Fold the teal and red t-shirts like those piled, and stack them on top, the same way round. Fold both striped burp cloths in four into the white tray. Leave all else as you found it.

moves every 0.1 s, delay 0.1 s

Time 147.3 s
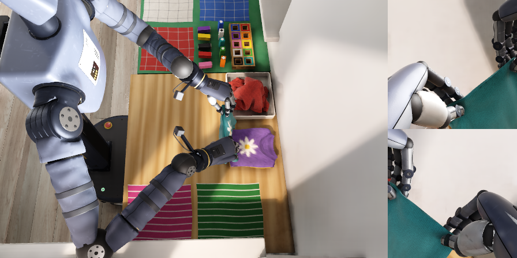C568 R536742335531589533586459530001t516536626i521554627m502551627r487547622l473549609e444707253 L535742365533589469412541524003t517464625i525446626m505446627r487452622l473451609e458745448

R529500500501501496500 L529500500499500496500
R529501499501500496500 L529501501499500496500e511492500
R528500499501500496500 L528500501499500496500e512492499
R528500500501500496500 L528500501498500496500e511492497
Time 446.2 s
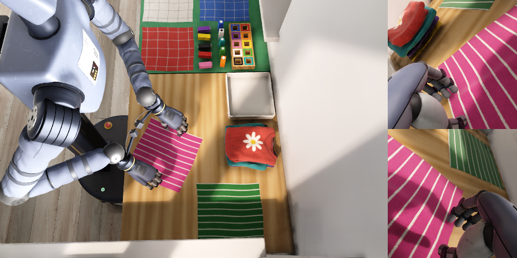C568 R464796321500600500591499459037t515521624i521573625m504573625r488573621l472576609e370734295 L485796369501600500409501541038t515479624i521427625m504427625r488426622l472425609e434754455

R503499499 L503499499
R503499499 L503499498
R503500499 L502500498500500501500
R502500499 L501500499
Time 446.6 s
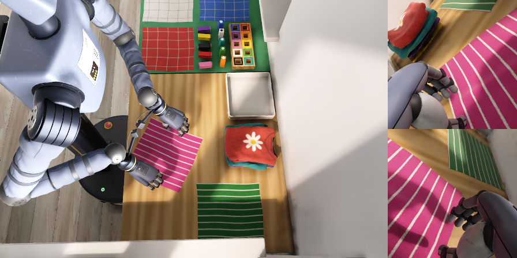C568 R465796321501600500591499459037t515521624i521573625m504574625r488573621l472576609e371735295 L487796368501600500409501541038t515479624i521427625m504427625r488426622l472424609e435754454

hold
hold
hold
R500503501 L499503500
R501506501 L499506500
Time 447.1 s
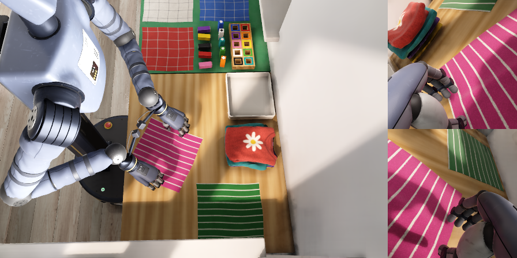C568 R466796321501600500591499459037t515521624i521573625m504574625r488573621l472576609e371735295 L487796368500600500409500541038t515479624i521427625m504427625r488426622l472424609e435754454

R501507501 L499508499
R500507502 L499507499
R500507502 L498507499
R500507502 L498506499
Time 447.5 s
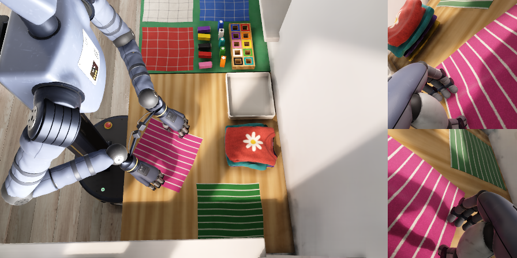C568 R466798321500600500591499459037t515521624i521573625m504574625r488573621l472576609e372736296 L486799368499600500409500541038t515479624i521427625m504427625r488426622l472424609e434754453

L499504499
hold
hold
Rt501504500i500496500m500497500r500496500l500497500 Lt500496500i500503500m500503500r500504500l500504500
Rm500496500r500495500l500496500 Li500504500m500504500r500505500
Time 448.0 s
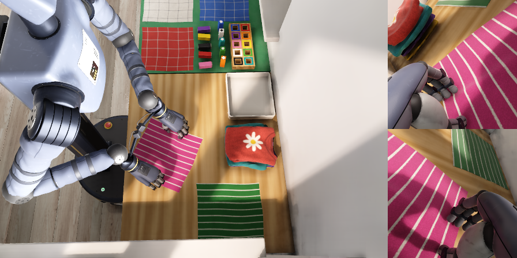C568 R466800322501600500591499459037t514521624i521573625m504573625r488573621l472576609e372736296 L486800367500600500409500541038t515480624i521427625m504427625r488426622l472424609e434754453

Rt501504500i500495500m500496500r500495500l500496500 Lt500496500i500504500m500504500r500505500l500504500
Rt500504500i500495500m500496500r500495500l500495500 Lt500496500i500504500m500504500r500505500l500505500
Ri500495500m500496500r500495500l500495500 Li500504500m500504500r500505500l500505500
Rt500504500i500495500m500496500r500495500l500495500 Lt500496500i500504500m500504500r500505500l500505500
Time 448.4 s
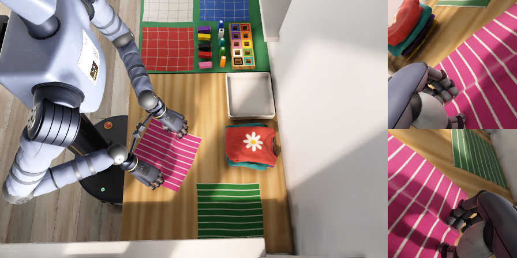C568 R466800322501600500591499459027t515525624i521567625m504568625r488566622l472570610e372736296 L486800367500600500409500541028t515475624i521432625m504433625r488433622l472431609e434754453

Rt500504500i500495500m500496500r500495500l500494500 Lt500496500i500504500m500504500r500505500l500506500
Rt500504500i500495500m500496500r500495500l500494500 Lt500496500i500504500m500504500r500505500l500506500
Rt500505500i500495500m500496500r500495500l501494500 Lt500496500i500504500m500504500r500505500l500506500
Rt500505500i500495500m500496500r500495500l501494500 Lt500496500i500504500m500504500r500505500l500506500
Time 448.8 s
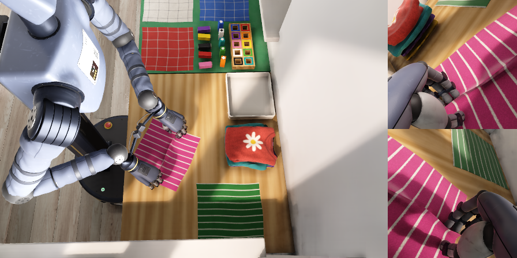C568 R466800322501600500591499459018t515528624i521561626m504563625r488560622l472562610e372736296 L486800367500600500409500541020t515471624i521437625m504438625r488439622l472438610e434754453

Rt500505500i500495500m500496500r500495500l500494500 Lt500495500i500504500m500504500r500505500l500506500
Rt501505500i500494500m500496501r500495500l500494500 Lt500495500i500505500m500504500r500505500l501506500
R500502499500500501500t501505500i500494500m500496501r500495500l500494500 Lt500495500i500505500m500504500r500505500l501506500
Rt500506500i500494499m500495500r500495500l500494500 Lt500495500i500505500m500504500r500505500l500506500
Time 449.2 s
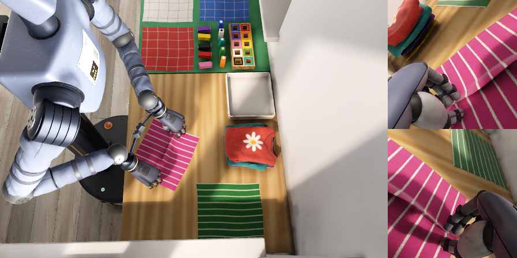C568 R466800322501600500591499459008t515533625i521555626m504558626r488554622l472555610e372736296 L486800367500600500409500541010t515467625i521442625m504442625r488446622l472445610e434754453

R500502500t500506500i500493499m500494500r500495500l500495499 Lt500495500i500505500m500504500r500505500
Rt500507500m500494500r500496500 Lt500494500i500505500m500505500r500505500
Rt500502499m500494499 Lt500494499i500506499m500505500
Rm500493499 Lt500492500i500507499m500505500
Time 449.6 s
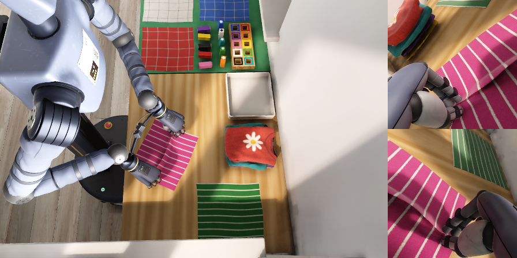C568 R466800322500600500591500459001t515535626i522551626m504553626r488548622l472549609e372737296 L486800367500600500409500541001t515463625i521446626m504447625r488452622l472450610e434754453

Rt502518494i498492497m500495497 Lt500497499i500504499m500506500
Rt503531489i498486494m501494496 Lt501485495i499509497m500504498
Rt505539482i498482491m501492494 Lt502472488i498516494m501508496
Rm501491495 Lt504462482i497520491m501509494
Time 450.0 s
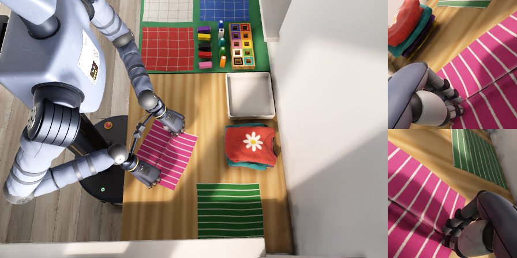C568 R466800322500600500591500459000t514537625i523550626m504551626r488547622l472549609e372737296 L486800367500600500409500541000t516462625i522448626m504450626r488453622l472451610e434754453

hold
R499502499500500500500 Li496521491
Lt503464482m501509495
hold
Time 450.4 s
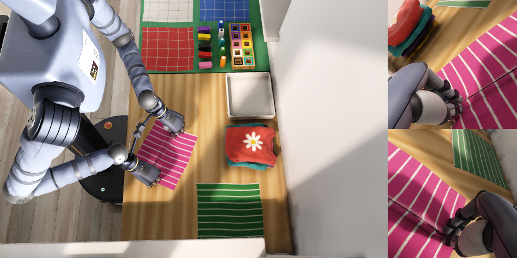C568 R466800322500600500591500459000t513538625i520551626m505552625r488547622l472549609e372737296 L486800367500600499409500541000t516460625i523448626m504451625r488453622l472451610e434754453

Lm500510495
hold
hold
hold
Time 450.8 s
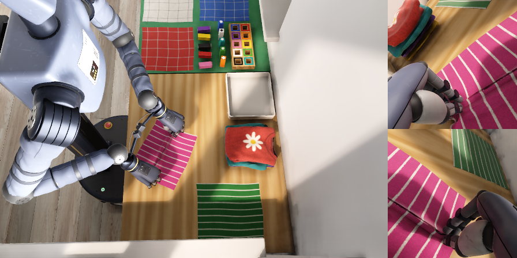C568 R466800322501600500591500459000t513538625i520551626m505552625r488547622l472549609e372736296 L486800367500600499409500541000t516459625i522447626m502453624r488453622l472451610e434754453

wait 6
Li496524489
hold
hold
hold
hold
hold
R500495499e501499495 L500496502
R500489499 L500489502
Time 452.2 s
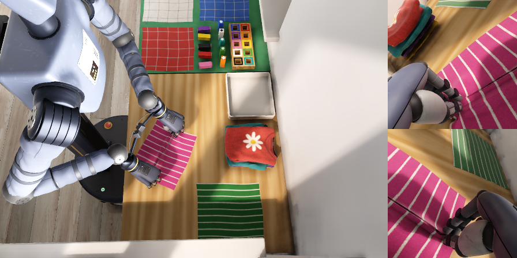C568 R466800322500600500591500459000t513538625i520551626m505552625r488547622l472549609e372736296 L486800367500600500409500541000t517457625i522445627m502453624r488453622l472451610e434754453

R500484500 L501484501
R500483501500499500500 L501483501500499500500
R500482502 L500482501
R500482502500499500500 L499482501500499500500
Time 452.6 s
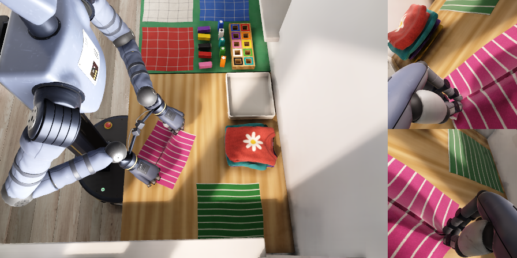C568 R466793322500600500592500460000t513538625i520551626m505552625r488547622l472549609e372736294 L486793368500600500408500540000t517457625i522445627m502453624r488453622l472451610e434754453

R501481503500498500500 L498481503501497500500
R502479504500496500500 L497479505500496500500e502500500
R503477506500495500500 L494477509500495500500e500499503
R504478509500494500500 L493478513500494500500
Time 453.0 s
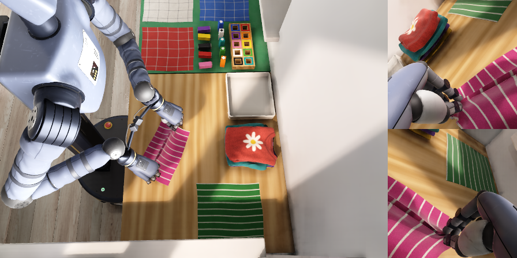C568 R467784324500600500593500464000t513538625i520551626m505551625r488547622l472549609e372735293 L485784369500600499407500536000t517457625i522445627m502453624r488453622l472451610e435754453

R504482510500493500500 L492481515500493500500
R503491506 L492484514501493500500
R501497502500498500500 L495491508501495500500
R500500500 L498497503
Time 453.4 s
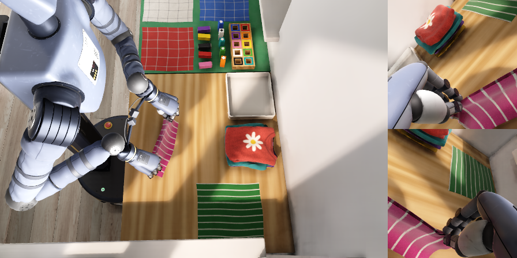C568 R468778327500600500596500471000t513538625i520551626m505551625r488547622l472549609e375736291 L481776375500600500404500527000t517457625i522445627m502453624r488453622l472451610e432754454

hold
hold
hold
hold
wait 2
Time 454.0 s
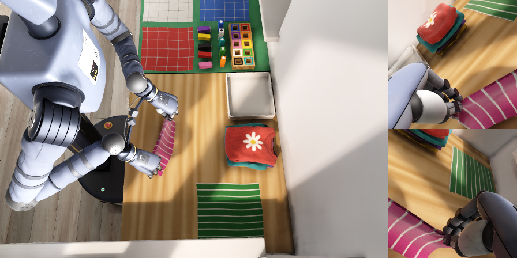C568 R468778327501600500596500471000t513538625i520551626m505551625r488547622l472549609e375736291 L481776375500600500403500526000t517457625i522445627m502453624r488453622l472451610e432754454

hold
hold
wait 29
R513495504500497501500e519511496 L510499504500498500500
R526490508500493501500 L520497508500496500500
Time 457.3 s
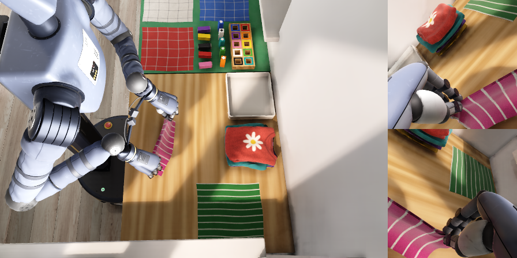C568 R469778327500600500596500472000t513538625i520551626m505551625r488547622l472549609e375736291 L481776375500600500403500526000t517457625i522445627m502453624r488453622l472451610e432754454

R533488509500492500500 L524494510500495500500
R532488509500493499500 L523491511500495499500
R530488509499494498500 L521489511500495497500
R530489509499494497500 L520489511500494496500
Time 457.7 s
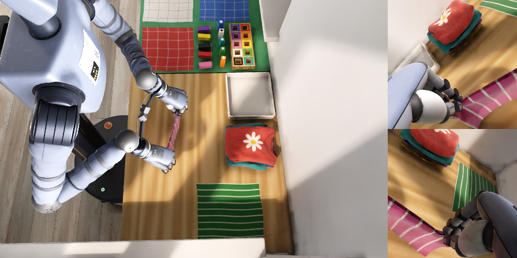C568 R482773331501600500598499482000t513538625i520551626m505551625r488547622l472549609e391745291 L491773380501600500402501518000t517457625i522445627m502453624r488453622l472451610e436753454

R534493510500494495500 L523491512499493495500
R538495511500494493500 L526494513499493494500e508496507
R541497512499493492500 L529497514499493491500
R541497513499493490500 L529498513500494489500
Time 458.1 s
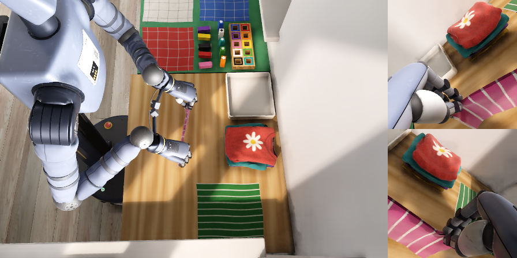C568 R497770336509600499599491491000t513538625i520551626m505551625r488547622l472549609e405750293 L502770385509600499401509509000t517457625i522445627m502453624r488453622l472451610e439752456

R538498511500494489500e523503501 L528498512500494489500
R535499509500495489500e519502499 L526498510499495490500
R532501507500496490500 L524500508499496491500
R528502506500496491500 L522503506500496492500
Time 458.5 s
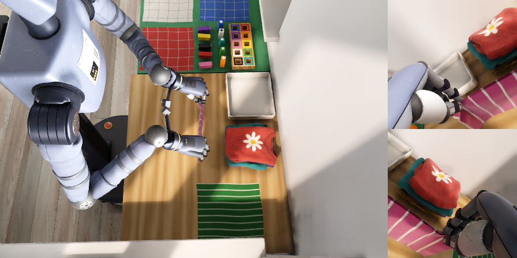C568 R514769340523597499597477499000t513538625i520551626m505551625r488547622l472549609e416752294 L514769390524597500403524501000t517457625i522445627m502453624r488453622l472451610e440751458

R522504505500497492500 L518505505501497493500
R515506503501498493500 L512505503500498493500
R503508502501499493500 L501507502500499493500
R492509501500500493500 L491509502500500493500
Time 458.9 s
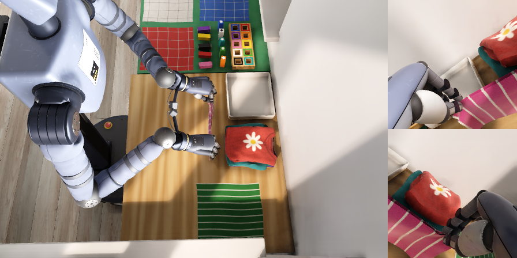C568 R523771342533594501594467503000t513538625i520551626m505551625r488547622l472549609e420752296 L522771392534594501406534497000t517457625i522445627m502453624r488453622l472451610e441751458

R484509501500500494500 L484509501500500494500
R481508501500500494500 L481508501500500494500e484502508
R482508500500500495500 L482508500500500495500
R484508500500500495500 L484508501500500496500
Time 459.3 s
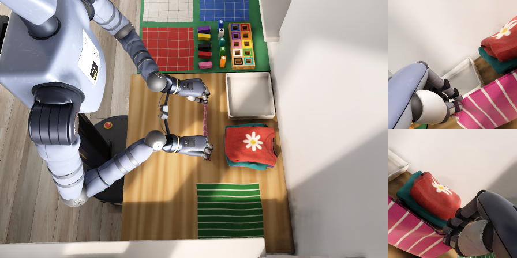C568 R517775343542591501591458503000t513538625i520551626m505551625r488547622l472549609e409752297 L515775392543590502410543497000t517457625i522445627m502453624r488453622l472451610e434752461

R485506500500500496500 L485507501500500496500
R484506500500500496500 L484506500500500496500
R484506500500500496500 L483506500500500497500
R484506500500500496500 L485506500500500497500
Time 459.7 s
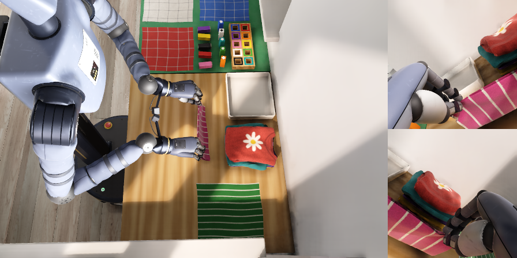C568 R510778343547588501588453503000t513538625i520551626m505551625r488547622l472549609e398751298 L509777392548588501412548497000t517457625i522445627m502453624r488453622l472451610e427753463

R490504500 L491504500
hold
hold
hold
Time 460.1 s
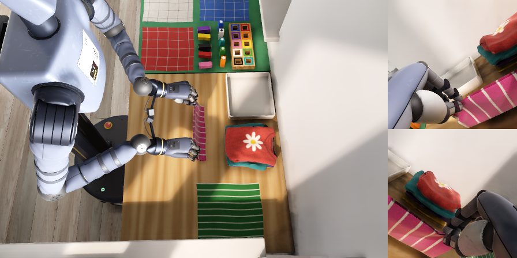C568 R507779343550587501587450503000t513538625i520551626m505551625r488547622l472549609e392749301 L505779392550587501413550497000t517457625i522445627m502453624r488453622l472451610e424753464

L500500500
hold
R496503500 L496503500500500499500
R490509500500500499500 L490509500
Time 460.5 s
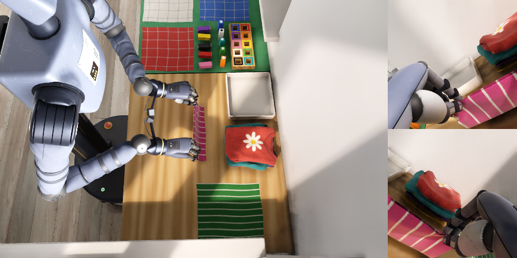C568 R507779343550587501587450503000t513538625i520551626m505551625r488547622l472549609e392749301 L505779392550587501413550497000t517457625i522445627m502453624r488453622l472451610e424753464

R485513499 L485514500501500499500e491499503
R483515500500500499500 L483515500e491499503
R484515500 L484515500500500499500
R485515499e483495510 L486515500
